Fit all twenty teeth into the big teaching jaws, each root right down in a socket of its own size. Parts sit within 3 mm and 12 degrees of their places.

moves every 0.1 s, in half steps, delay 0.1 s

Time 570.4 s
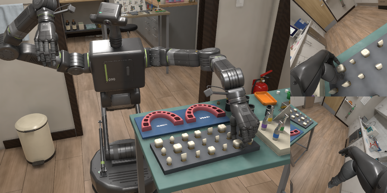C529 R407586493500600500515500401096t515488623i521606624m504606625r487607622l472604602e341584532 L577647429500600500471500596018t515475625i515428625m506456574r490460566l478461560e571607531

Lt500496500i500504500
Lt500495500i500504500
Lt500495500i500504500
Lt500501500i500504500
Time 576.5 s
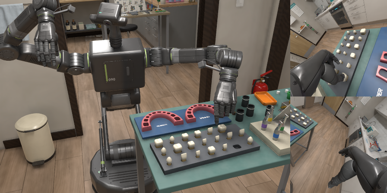C529 R407586493500600500515500401096t515488623i521606624m504606625r487607622l472604602e341584532 L562635448498600499528502596023t514479624i515427625m506457574r490460565l479461559e584607548

L455500390500432497500e411466402
L462510405500438497500
L471522426500448497500
L482524453500464497500
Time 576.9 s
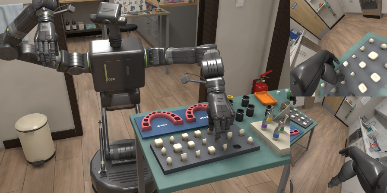C529 R407586493500600500515500401096t515488623i521606624m504606625r487607622l472604602e341584532 L554637426499600500483500599023t514479624i515427625m506457574r490460566l479461560e567601529

L491518476499480498500
L499508493
L500502500500498500500
hold
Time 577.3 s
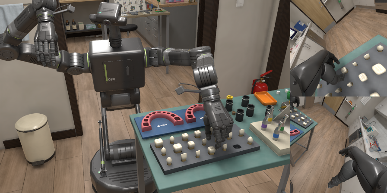C529 R407586493500600500515500401096t515488623i521606624m504606625r487607622l472604602e341584533 L552640421500600500470500596023t514479624i515427625m506457574r490460566l479461560e559602522

hold
hold
hold
L503498503
hold
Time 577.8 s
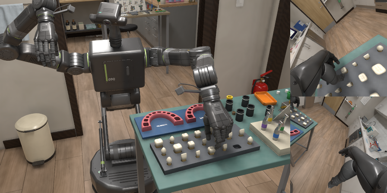C529 R407586493500600500515500401096t515488623i521606624m504606625r487607622l472604602e341584533 L552640421500600500471500596023t514479624i515427625m506457574r490460566l479461560e559602522

L503498503
hold
hold
hold
L500522503t501495500i500504500
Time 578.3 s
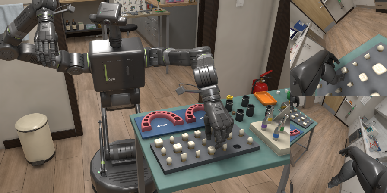C529 R407586493500600500515500401096t515488623i521606624m504606625r487607622l472604602e341584533 L552640421500600500471500596023t514479624i515427625m506457574r490460566l479461560e559602522

L501542504
L501538504i500504500
L500516503t500496500i500504500
L500504503t500496500i500504500
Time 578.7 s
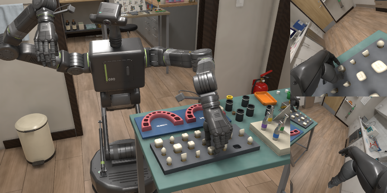C529 R407586493500600500515500401096t515488623i521606624m504606625r487607622l472604602e341584532 L552647421500600500470500596016t515475624i515430625m507457574r490460566l479461560e561605522

Li500504500
Lt500496500i500504500
Lt500496500i500504500
Li500504500
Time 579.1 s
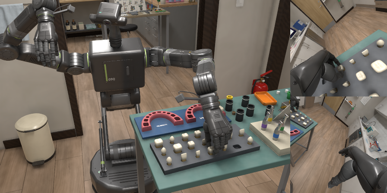C529 R407586493500600500515500401096t515488623i521606624m504606625r487607622l472604602e341584533 L552647422500600500470500596009t515470624i515435625m507457574r490460566l479461560e561605522

Li500504500
Lt500497499i500503499m500500499
L500494503t500492498i501507498m500500497r500499498l500500498
L501482502t501488496i502510496r500500497l501500497
